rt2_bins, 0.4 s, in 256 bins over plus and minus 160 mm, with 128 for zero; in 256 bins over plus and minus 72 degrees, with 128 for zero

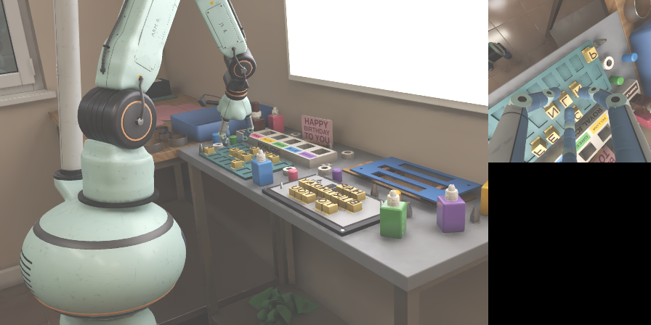R 358 262 73, 2 42 -91, 88 41 21, 33, tips 0 -24 147, 21 12 146, -21 12 146. Base. Camera -303 -1029 471, 45 84 -31, 86 -50 -9

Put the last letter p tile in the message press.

0 112 195 121 126 129 129 196 128 128 128 128 128 128 128 128 128 128 128 128
